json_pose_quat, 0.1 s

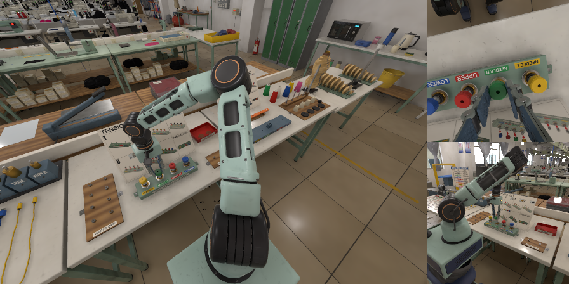R 472 82 120, 0 0 -100, -4 100 0, 31. Base. Camera -13 90 726, 58 -39 -71, -56 -83 0
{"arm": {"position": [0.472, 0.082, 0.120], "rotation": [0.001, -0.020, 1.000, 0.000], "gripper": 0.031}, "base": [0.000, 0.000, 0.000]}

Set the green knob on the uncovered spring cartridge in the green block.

{"arm": {"position": [0.485, 0.083, 0.119], "rotation": [0.003, -0.020, 1.000, 0.000], "gripper": 0.026}}
